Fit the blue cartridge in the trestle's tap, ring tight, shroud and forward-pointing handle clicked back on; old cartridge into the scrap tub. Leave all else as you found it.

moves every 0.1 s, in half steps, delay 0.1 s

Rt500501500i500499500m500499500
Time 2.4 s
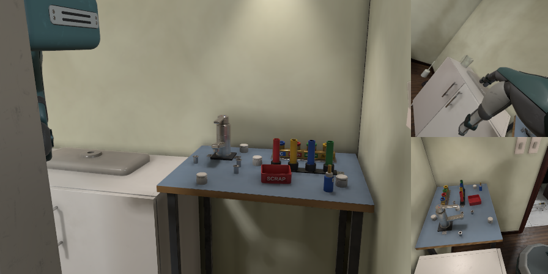C514 R399568443479588543469453582096t515488623i521606624m504606625e398472456

R506494506500504500500t500512501i500488501m500488500
R516484516497508499500t500511501i500486501
R533468529495516498500t500514501i500487500m500488500
R548454543492522496500t500513500i500488500m500488500
R558444552490528497500t500512500i500489500m500488500
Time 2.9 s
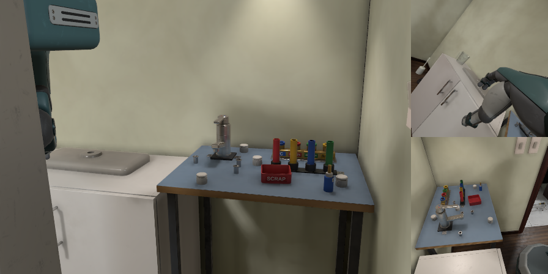C514 R405562448485590541477456587070t515504625i521588625m504591625e406461460

R564438558490528497500t500505500i500495500m500490500
R567438560490528497500t500504500i500496500m500495500
R571440558490526497500t500505500i500497500m500499500
R578446556489528498500t501517498i500488499m500496499
R588456553487530498500t500505500i500496500m500497500
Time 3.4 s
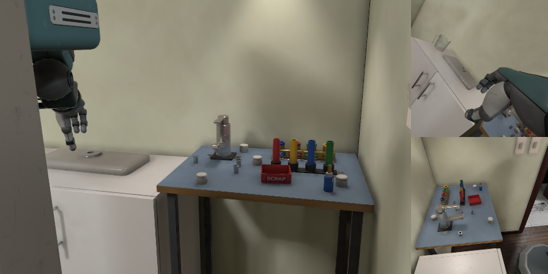C514 R423546464497594535499465594048t515516624i521578625m504581625e428429461

R595470544487530498500t500497500i500503500m500499500
R601482535485530501500
R605492530485530501500
R609496528484530501500m500501500
R610498526484528501500
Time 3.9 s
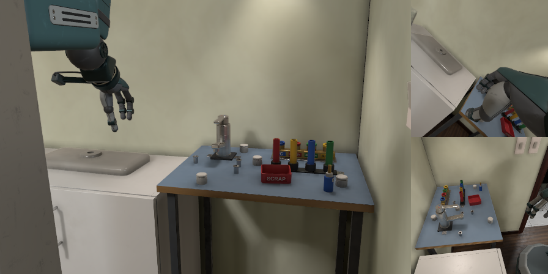C514 R450542473504598521526478594052t515514624i521580625m504580625e448410451

R610498526484526503500
R610500526484524503500
R612498525485524505500
R610498524487522505500
R604500522487518505500
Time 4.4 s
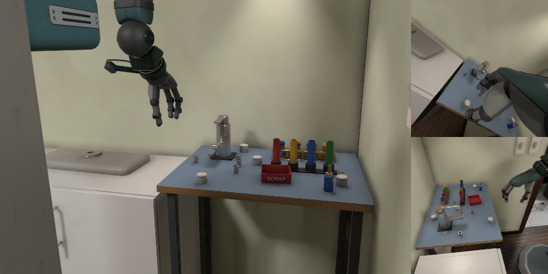C514 R478542480503600507547493588052t515513624i521580625m504581625e462404441

R586500517489514504500
R563498512492510503500
R538498506494506502500
hold
R504500499
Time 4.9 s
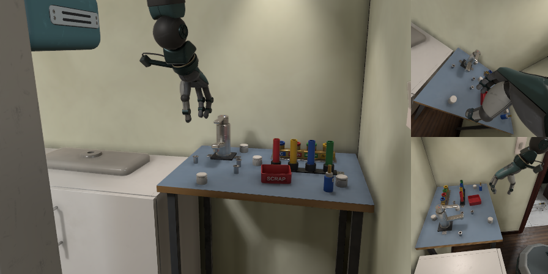C514 R492542483500600499554501584052t515513624i521580625m504581625e468404438

hold
hold
B505500500
B517500500
B533500500
B546500500
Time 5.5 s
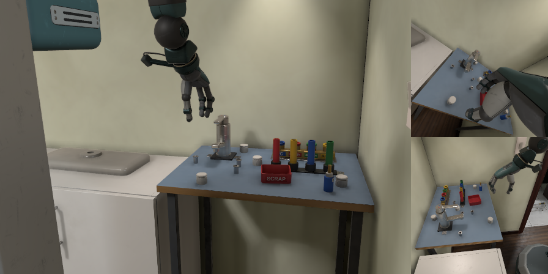C514 R493541486500600500554500584052t515513624i521580625m504581625e470404445

B554500501
B555500501
B549500501
B537500500
B522500500
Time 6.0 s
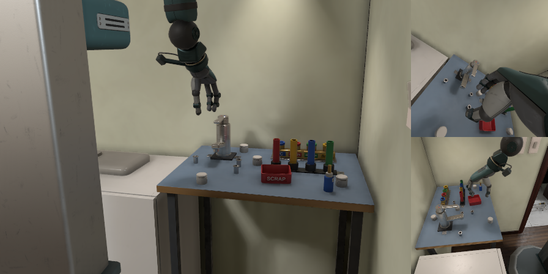C514 R499542514500600499554501584052t515513624i521580625m504581625e475404470

hold
hold
hold
hold
hold
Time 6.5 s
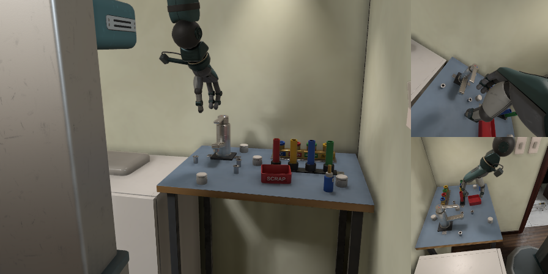C514 R499542516500600500554500584052t515513624i521580625m504581625e476404472

hold
hold
R503502509503504501500
R508504523506510504500
R515508539510516509500
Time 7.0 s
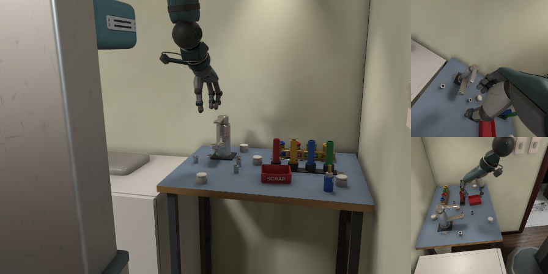C514 R500542518499600501555500583052t515513624i521580625m504581625e476405473

R520510552515520512500
R522512560517524513500
R523514562518526515500
R524514564518526515500
R524512566520524514500
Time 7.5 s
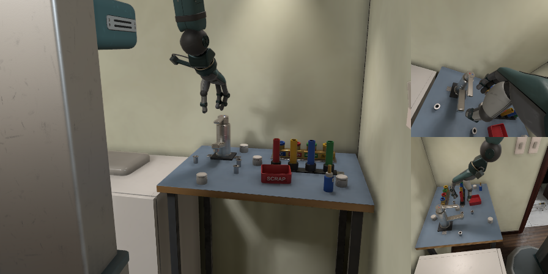C514 R505545533488598516571497570052t515513624i521580625m504581625e478413478

R524512564520524514500
R524514564520524516500
R522514560518524515500
R521512554518522515500
R516508541515516512500
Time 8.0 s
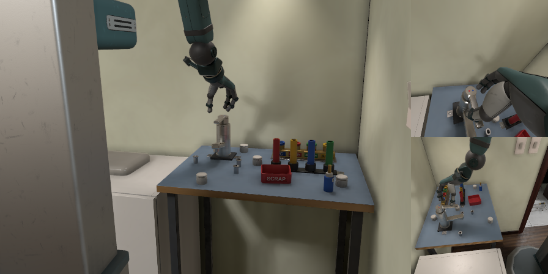C514 R511549551480591535585499552052t515513624i521580625m504581625e479424482

R512506528509510508500
R507502515
R503502503503502501500
hold
hold
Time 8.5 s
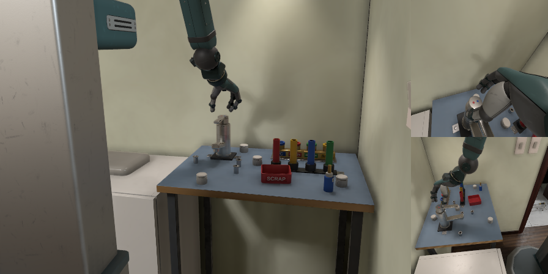C514 R513550556478588542589500546052t515513624i521580625m504581625e479427483

R504510501
R508520504
R508530504500500500500
R507534502
R504530501
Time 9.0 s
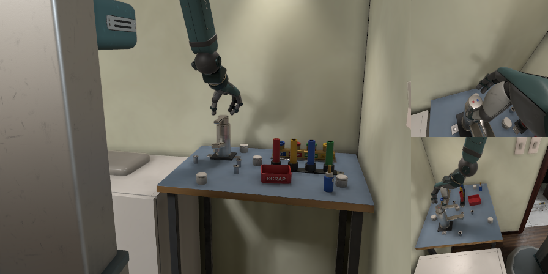C514 R514555557478588542589500546052t515513624i521580625m504581625e480433484

R502522499
R500512500
R500504500
hold
hold
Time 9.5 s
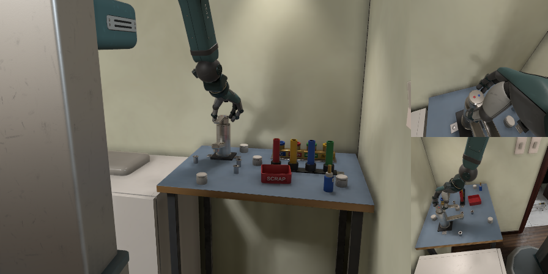C514 R514559557479588542589500546052t515513624i521580625m504581625e481435485

Rt500505500i500495500m500495500
hold
Rt500505500i500495500m500495500
Rt500504500i500495500m500495500
Rt500504500i500495500m500495500
Rt500504500i500495500m500495500
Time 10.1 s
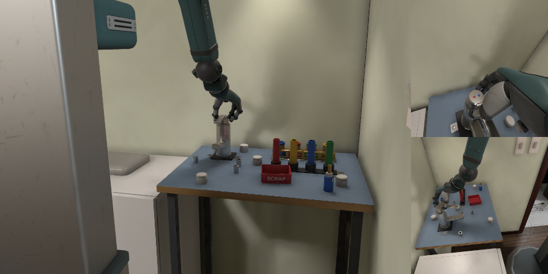C514 R514559557479588542589500546038t515520624i521573625m504573625e481435485

Rt500504500i500495500m500495500
Rt500504500i500498500m500495500
Rt500499500i500501500m500498500
Rt500510498i500493499m500498499
Rt501521495i499486497m500494498
Rt501522494i499486496m500494497
R500498500t501519495
R500494500t502521495i500485496m500492498
R500490500t502521494
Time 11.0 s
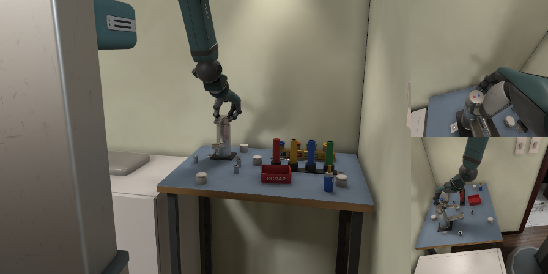C514 R514558557479588542589500546030t515524624i521569625m504568625e481435485

R499488498t502524493i500483495m501492498
R500490500t502525492i499483495m501492497
R500492500
R500494500t503526492i498483495m500491497
Ri498482495
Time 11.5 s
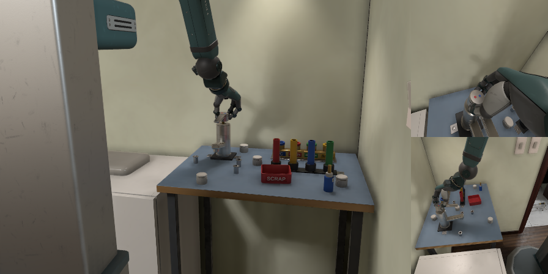C514 R514556557479588542589500546029t515524624i522569625m504568625e481433484

Rt503526492
hold
hold
R500504500497498499500t502523493i499484495m501493497
R499506503494494496500t502520495i500486496m501494498
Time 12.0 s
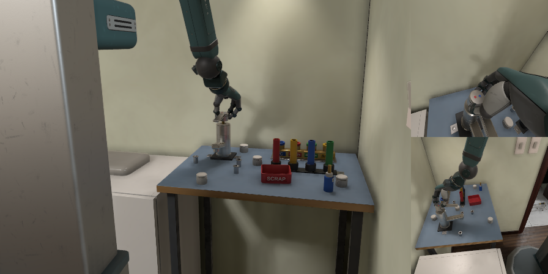C514 R514556557479589541589500546029t515524624i521569625m503568625e481433484

R499508503489488493500t501518495i500488496
R499510504484482491500t501516496i499489497m501495498
R499506504481478487500t501515496
R499500504481476487500t501514497i499490498m501495499
R499498503481474487500
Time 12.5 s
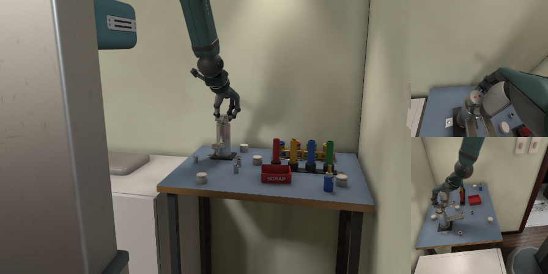C514 R514558558481595525580500560030t515523624i521569625m504568625e480434485

R499498503483474487500t501514497
R497500503485474486500
R497500503487474486500
R498500501487474486500
R498500501489476487500
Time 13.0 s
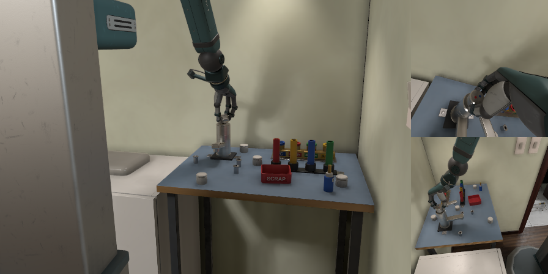C514 R514558558491599508563500578030t516523624i522569625m504568626e479434485

R498500501492482490500
R498498501496488493500
R500486500497494497500
R499472498
R493452492
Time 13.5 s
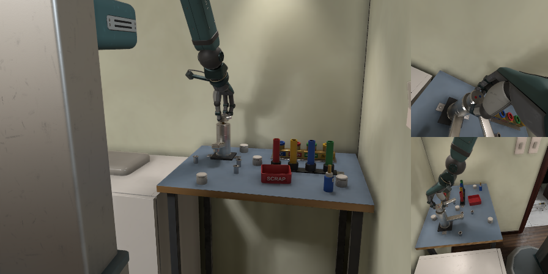C514 R514555558496600503555500584030t516523624i522569625m504568626e478431485

R483444480500498500500t500511498i499492498m500496498
R461458460499494498500t500509498i499493498m500497498
R440482440497490497500t500510498
R427496430497490497500t501511498
R425502428497490499500t501513497i499492498m500496499
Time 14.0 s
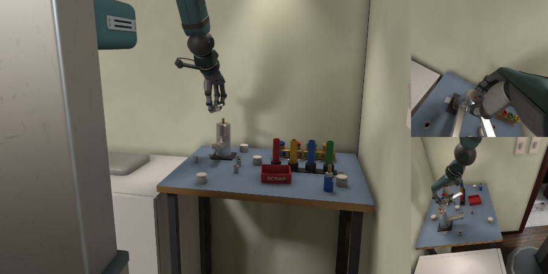C514 R502547546498600502550499587031t516523624i521569625m504568625e474417482

R426512430497488499500t501514497i499491498
R428526431497488497500
R438550441499490498500
R448570452499492498500m501496499
R464588468497494499500
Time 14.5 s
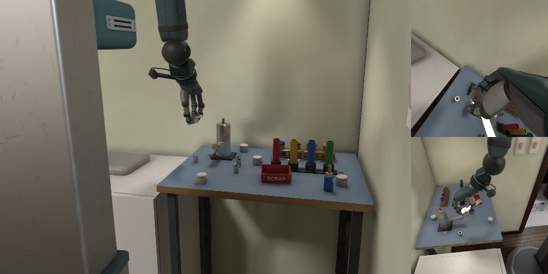C514 R485557529500600501541499591030t516523624i521569625m504568625e470418484

R476596481498496501500
R488598489
R496590495500498500500
R499570498
R500546500
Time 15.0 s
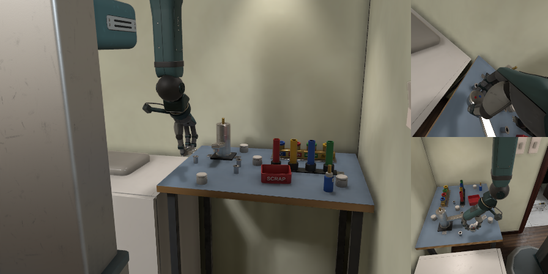C514 R482581526500600500539500592030t516523624i521569625m504568625e471440491

R500522500
hold
hold
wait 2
R500500500503504501500
R502502499504508505500
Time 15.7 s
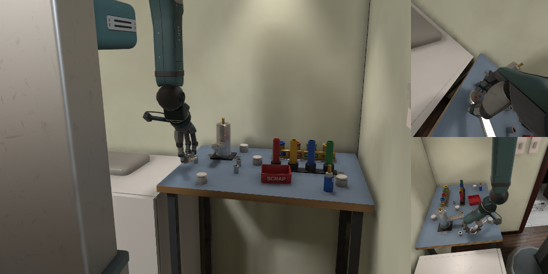C514 R482583526500600500539500592030t516523624i521569625m504568625e471443491

R504506499505514509500
R504508499508518510500
R503508497511522513500
R503510497511524515500
R503510497511524515500
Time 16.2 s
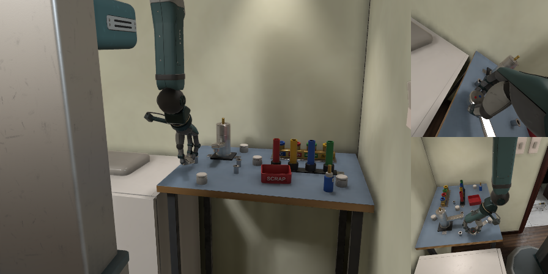C514 R482585526491599508554498584030t516523624i521569625m504568625e473446491

R504510499511524515500
R501510497510520511500
R501510497508514510500
R502512499504510505500
R502516499
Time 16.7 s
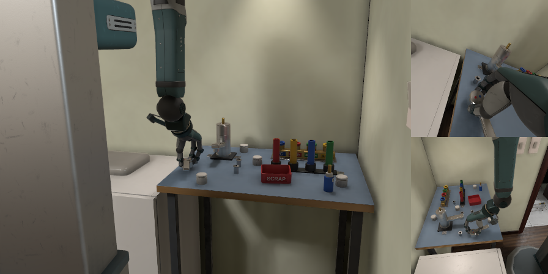C514 R482588526483597519568498573030t516523624i521569625m504568625e474451491

R502512499
R500504500500500500500
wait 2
Rt500510498i499493499m500497499
Rt500503500i500498500m500499500
Rt500499500i500501500m500501500
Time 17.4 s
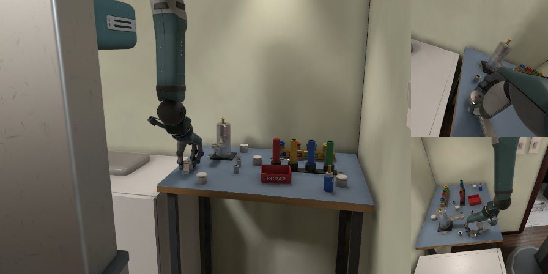C514 R482590526482597519569498573031t515523624i521569626m504568625e474452491

Rt500497500i500503500m500503500
Rt500495500i500505500m500505500
Rt500483500i500517500m500519500
Rt500486500i500515500m500516500
Rt500491500
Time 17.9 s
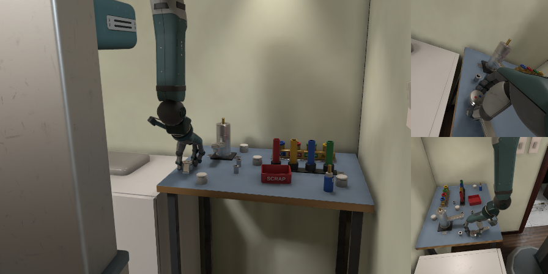C514 R482590526482597519569498573060t515509625i521584626m504584626e474452491

Ri500503500
hold
R500498500
R500484500
R500462500
R502434499
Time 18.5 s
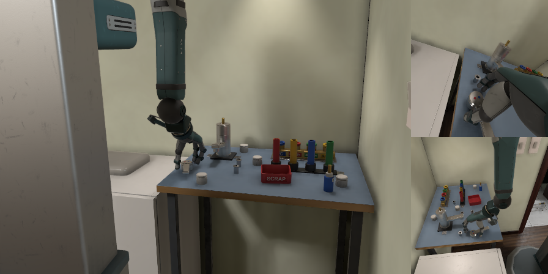C514 R482586526482597519569498573065t515507625i521587626m504587625e474448490

R503414501
R507400508499498498500
R514398516497496497500
R528406533494494496500
R543418547493492492500
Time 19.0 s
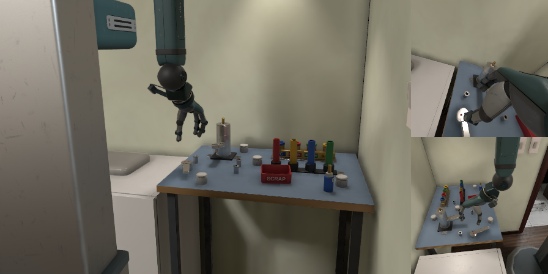C514 R486561530484597517567498574065t515507625i521587626m504587625e473424486

R557442561490488489500
R567464572489484487500
R573484579489484487500
R575496578489482487500
R574506576489482485500
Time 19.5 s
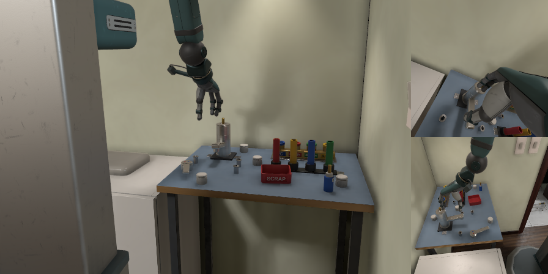C514 R504552548494600506556499583065t515507625i521587626m504587625e475422484

R568518570489484487500
R545544544493490492500
R518564517499496496500
R503562503
R500542500
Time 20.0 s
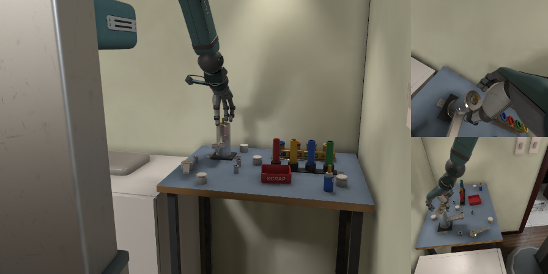C514 R514564558500600500549500587065t515507625i521587626m504587625e479439487

R499522498
hold
hold
hold
R500500500t500504500i500497500m500495500
hold
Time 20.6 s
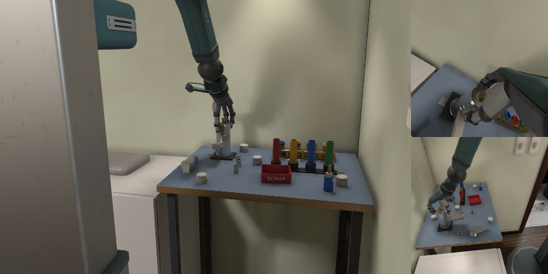C514 R514567558500600500549500587065t515507625i521587626m504587625e479441487

Rt500504500i500497500m500495500
Rt500504500i500497500m500495500
Ri500496500m500495500
Rt500504500m500495500
Rt500504500i500496500m500495500
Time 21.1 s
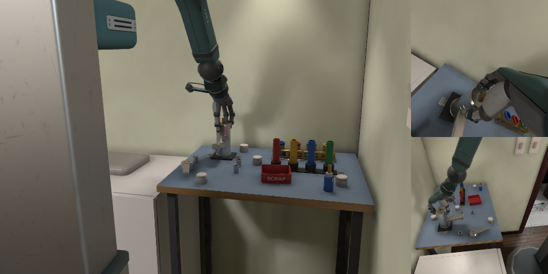C514 R514567558500600500549500587052t516512625i521582626m504578625e479441487

Rt500504500i500495500m500495500
Rt500504500i500494500m500499500
Rt500504500i500494500
Rt500505499i500495499m500497499
Rt501519496i499487497m500492498
Rt502532491i499479494m501487496
Rt503535489i499476493m501487496
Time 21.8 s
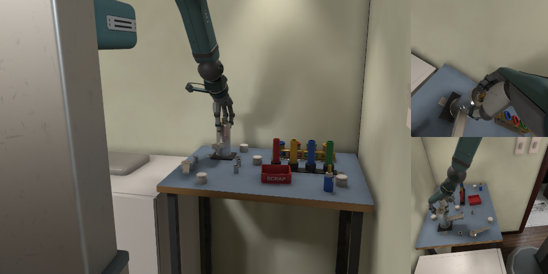C514 R514567558500600500549500587041t515518624i522575625m504574625e479441487

R500494500t503536488i499475493m501485496
R500486500
R500474500
R500460500
R501448496t503529492i499480495m500488496
R502430493t502525494i499482496m500489497
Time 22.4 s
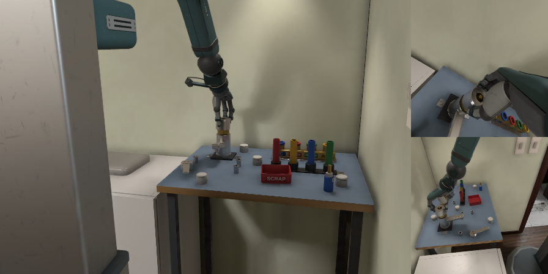C514 R514559557500600500549500587041t515518624i522575625m504574625e478435486

R502432468500502500500
R501458430498506501500t502527493i499481496
R503482404498510501500t502528493
R504496395500512500500t502531491i498479495m501488497
R504500393500512500500t503535489i498477494m501487496
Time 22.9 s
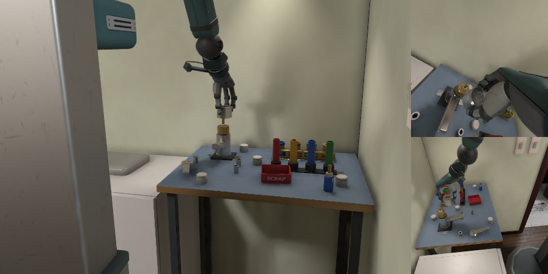C514 R514549539500600501554499584041t516518624i522575625m503574625e480418479

R506502392498512501500t503536488i499476493
R506504392498514501500i499476493m501486495
R506512392498514501500
R507528396498514501500
R506546405500514500500t502533490i499478494m501487496
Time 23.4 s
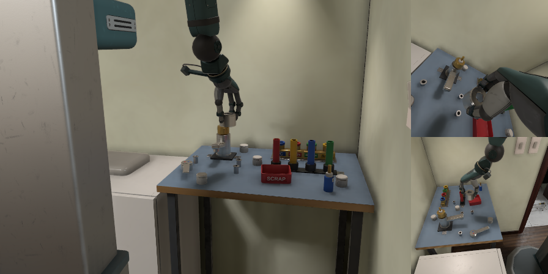C514 R515552511500600500564500577041t516518624i521575625m503573625e487414471

R506564418500514500500t502530492i499480495m501489497
R506580437500512500500t501526494i499483496m501490497
R504594456498508501500
R502600474
R502594487500502500500t502530492i499481495m501489497
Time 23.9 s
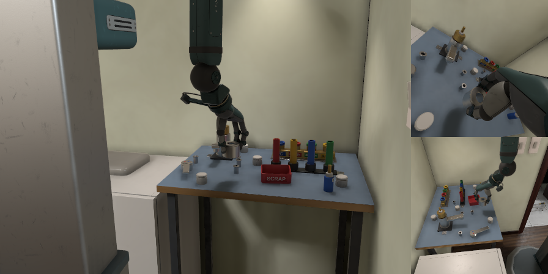C514 R516574496500600500571500571042t516517624i521574625m504573625e497433472

R502576495t502534490i499478494m501488496
R501556497t502537488i499476493m501487496
R499536498
R500522500t502534490i499478494m501488496
Rt502526493i499483496m501490497
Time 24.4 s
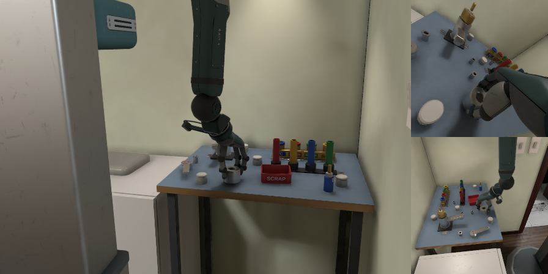C514 R516588496500600500571500570041t515518624i521574625m504573625e498447473

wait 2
Rt501520496i499487497m500493498
Rt500507499i500496499m500497499
Rt500499500i500501500m500501500
Rt500497500i500503500m500503500
Rt500496500i500505500m500505500
Rt500488500i500514500m500514500
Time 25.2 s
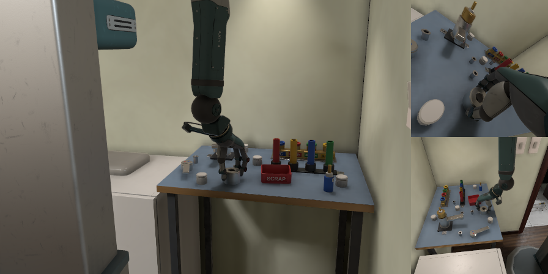C514 R516588496500600500571500570047t515514624i522577625m504576625e498447473

Rt500491500i500510500m500511500
Rt500495500i500505500m500507500
hold
Rt500501500
R500498500
R500484500
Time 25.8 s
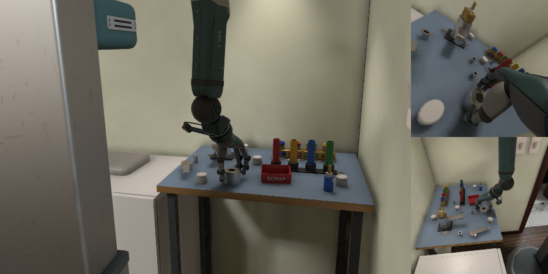C514 R516588496500600500571500570066t515506624i522587625m504587625e498447473

R500464500
R500438500
R500418500
R499404509
R498402520503502501500
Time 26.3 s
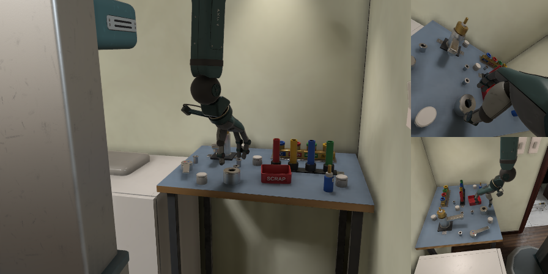C514 R516570497500600501571500570065t515507624i522587625m504587625e496430471

R500408536506504504500
R499418553508506506500
R498440575513508508500
R497464592516510509500
R499484602517510511500
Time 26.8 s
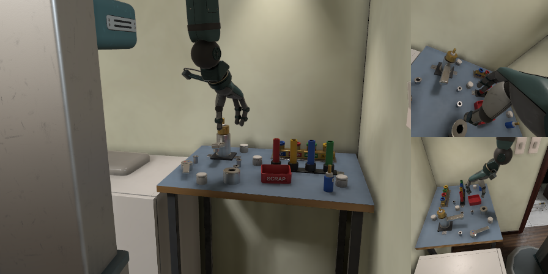C514 R516552513494599511575497566065t515507624i522587625m504587625e487415471

R497496604517512513500
R497500602517512513500
R497500602517512513500
R497500602517514513500
R498504600517514513500
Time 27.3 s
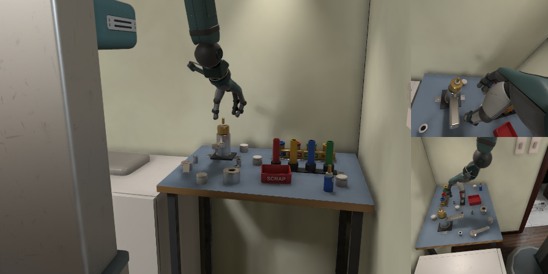C514 R515551541484595526582498557065t515507624i522587625m504587625e482422479

R497518592517512513500
R499536577515510512500
R500556544
R501566515503502501500
R500558500
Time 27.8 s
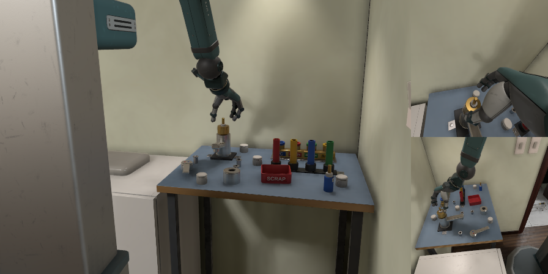C514 R514562558479591536586500550065t515507624i522587625m504587625e481438485

R499540496
R499520498
hold
hold
hold
Rt500505500i500495500m501495500
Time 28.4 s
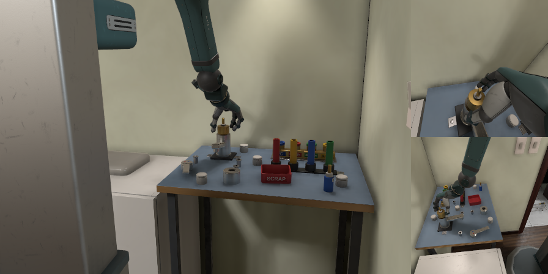C514 R514567557479591536586500550065t515507624i522587625m504587625e481443486

hold
Rt500505500i500495500m500495500
Rt500504500i500495500m500495500
Rt500504500i500495500m500495500
Rt500504500i500495500m500495500
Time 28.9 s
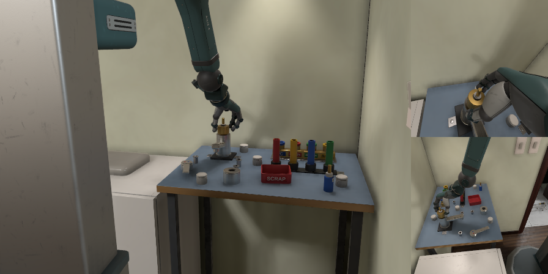C514 R514567557479591536586500550051t515513624i522579625m504579625e481443486

Rt500504500i500495500m500495500
Rt500504500i500495500m500495500
Rt500504500i500495500m500495500
Rt500504500i500495500m500495500
Rt500504500i500495500m500495500
